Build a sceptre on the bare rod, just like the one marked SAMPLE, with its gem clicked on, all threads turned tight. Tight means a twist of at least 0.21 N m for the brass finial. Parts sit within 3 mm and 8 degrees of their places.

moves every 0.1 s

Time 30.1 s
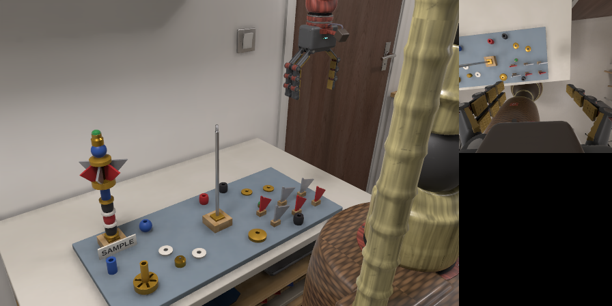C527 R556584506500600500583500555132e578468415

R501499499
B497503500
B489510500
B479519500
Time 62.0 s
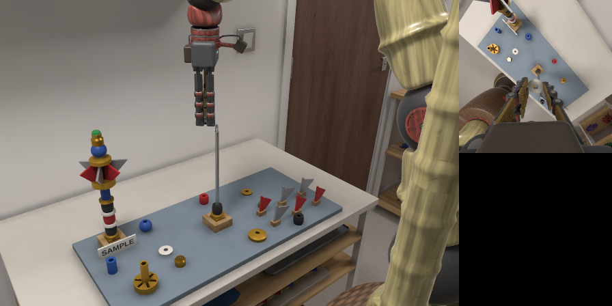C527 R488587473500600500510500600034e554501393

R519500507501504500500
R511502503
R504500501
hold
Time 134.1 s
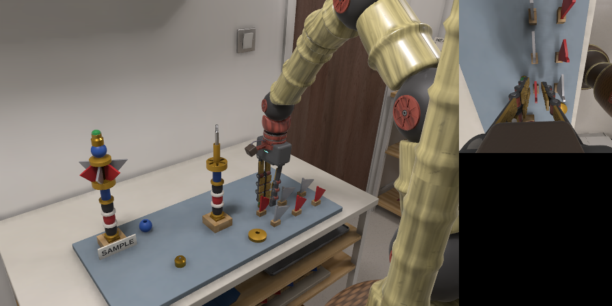C527 R529658491495600496560500420027e558517422

hold
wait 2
R500498499500500500473
hold
hold
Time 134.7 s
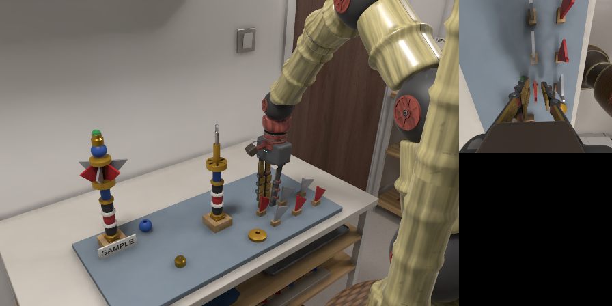C527 R529658491495600497560500420027e558517422

hold
hold
hold
hold
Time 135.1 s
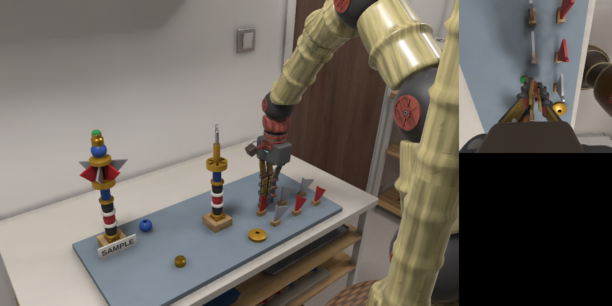C527 R529658491495600497560500420005e558517422

hold
R500495499
R500491499
R500488500
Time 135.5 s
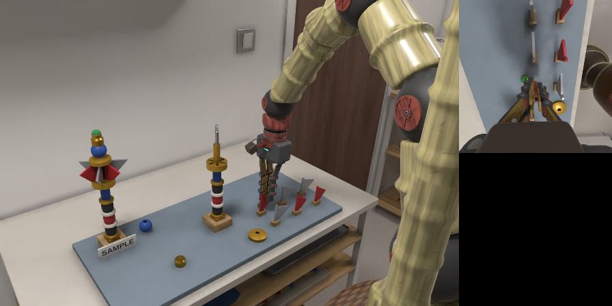C527 R529656491495600497560500420004e558516421

R500486498500499500500
R497481492500491500500
R493476484500481500500
R488471473501468500500
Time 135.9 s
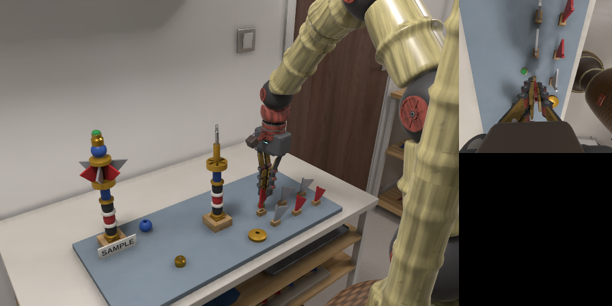C527 R527648487496600496574501432004e559513416

R483469465501457499500
R480468459500449499500
R478469458500446499500
R476469461499445500500
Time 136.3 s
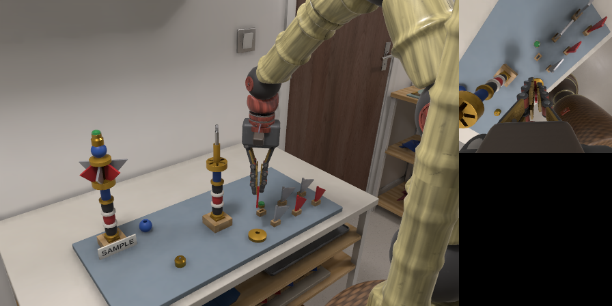C527 R518636471500600497600500498004e559505401

R474470465499445500500
R472470472500445500500
R469471477500445501500
R465470484499445501500
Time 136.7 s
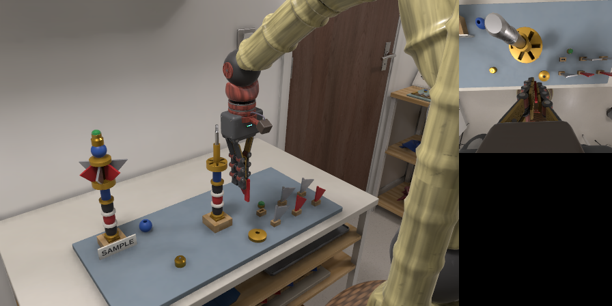C527 R506624459502600499573500569004e559501390

R462470489499445501500
R459470496500445501500
R457470501500445501500
R458472504500447501500
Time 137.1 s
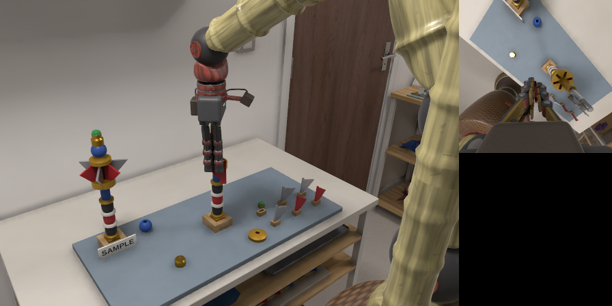C527 R489612458502600500503500600004e555501389

R462475507499449502500
R470480509499455502500
R480485511500463502500
R493494511500475501500
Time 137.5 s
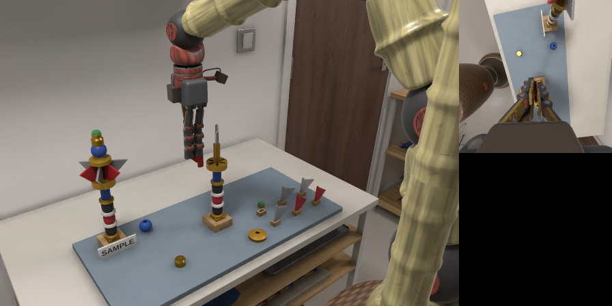C527 R477605462501600500447500585004e549502392

R503499511500485501500
R506501507500493501500
R503499503
hold
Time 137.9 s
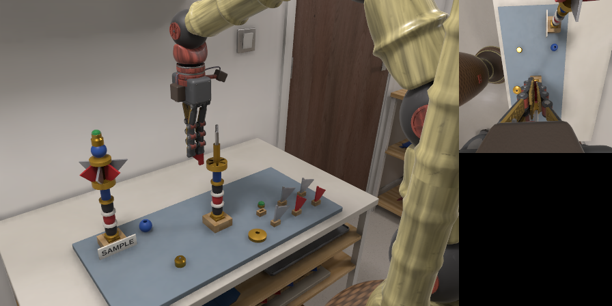C527 R478606465500600500439500579004e548503394

hold
hold
hold
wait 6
R508498504
